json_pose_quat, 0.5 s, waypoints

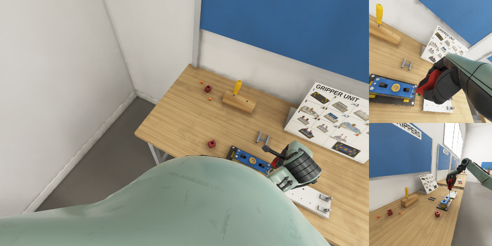R 428 -316 224, 1 -1 -100, 83 -56 2, 35, tips 18 27 148, 31 80 150, 9 82 150, -13 52 67. Base. Camera 93 17 942, 49 12 -86, 24 -97 0
{"arm": {"position": [0.428, -0.316, 0.224], "rotation": [0.009, 0.882, 0.472, 0.002], "gripper": 0.035, "thumb": [0.018, 0.027, 0.148], "index": [0.031, 0.080, 0.150], "middle": [0.009, 0.082, 0.150], "ring": [-0.013, 0.052, 0.067]}, "base": [0.000, 0.000, 0.000]}

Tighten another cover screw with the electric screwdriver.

{"arm": {"position": [0.428, -0.316, 0.214], "rotation": [0.005, 0.881, 0.474, -0.003], "gripper": 0.020, "thumb": [0.023, 0.065, 0.136], "index": [0.028, 0.060, 0.143], "middle": [0.007, 0.064, 0.143], "ring": [-0.013, 0.051, 0.068]}}
